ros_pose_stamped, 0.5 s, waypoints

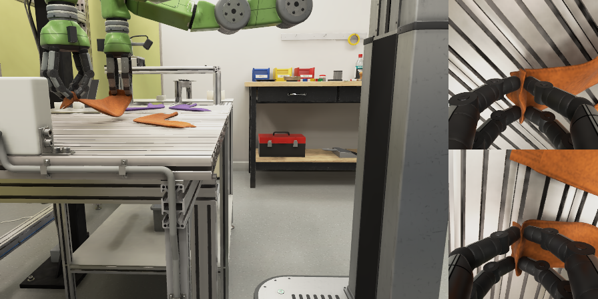R 596 -88 872, 0 0 -100, -19 98 0, 1, tips 18 -9 146, 18 8 146, -18 1 145, -18 -16 145. L 650 92 873, 0 0 -100, -68 -73 0, 1, tips 18 7 147, 18 -10 147, -18 -8 147, -18 8 147. Base. Camera 276 848 891, 4 -98 -19, -100 -4 -1
right_pose: {position: {x: 0.5960, y: -0.0882, z: 0.8724}, orientation: {x: 0.097, y: -0.995, z: -0.001, w: 0.001}}
right_gripper: {position: 0.0011}
right_thumb: {thumb_x: 0.0183, thumb_y: -0.0092, thumb_z: 0.1464}
right_index: {index_x: 0.0184, index_y: 0.0079, index_z: 0.1464}
right_middle: {middle_x: -0.0184, middle_y: 0.0011, middle_z: 0.1449}
right_ring: {ring_x: -0.0184, ring_y: -0.0158, ring_z: 0.1452}
left_pose: {position: {x: 0.6495, y: 0.0920, z: 0.8729}, orientation: {x: 0.931, y: -0.365, z: -0.001, w: 0.001}}
left_gripper: {position: 0.0009}
left_thumb: {thumb_x: 0.0183, thumb_y: 0.0066, thumb_z: 0.1469}
left_index: {index_x: 0.0184, index_y: -0.0103, index_z: 0.1468}
left_middle: {middle_x: -0.0184, middle_y: -0.0084, middle_z: 0.1469}
left_ring: {ring_x: -0.0184, ring_y: 0.0085, ring_z: 0.1470}
base: {forward: 0.0000, left: 0.0000, turn_left: 0.000}

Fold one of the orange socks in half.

right_pose: {position: {x: 0.5980, y: -0.0881, z: 0.8724}, orientation: {x: 0.097, y: -0.995, z: -0.001, w: 0.000}}
right_gripper: {position: 0.0000}
right_thumb: {thumb_x: 0.0183, thumb_y: 0.0018, thumb_z: 0.1414}
right_index: {index_x: 0.0184, index_y: -0.0081, index_z: 0.1390}
right_middle: {middle_x: -0.0184, middle_y: -0.0098, middle_z: 0.1389}
right_ring: {ring_x: -0.0184, ring_y: -0.0046, ring_z: 0.1409}
left_pose: {position: {x: 0.6495, y: 0.0920, z: 0.8709}, orientation: {x: 0.930, y: -0.367, z: -0.001, w: -0.002}}
left_gripper: {position: 0.0000}
left_thumb: {thumb_x: 0.0183, thumb_y: -0.0046, thumb_z: 0.1419}
left_index: {index_x: 0.0184, index_y: 0.0063, index_z: 0.1395}
left_middle: {middle_x: -0.0184, middle_y: 0.0083, middle_z: 0.1391}
left_ring: {ring_x: -0.0184, ring_y: -0.0082, ring_z: 0.1392}
base: {forward: 0.0001, left: -0.0001, turn_left: 0.000}
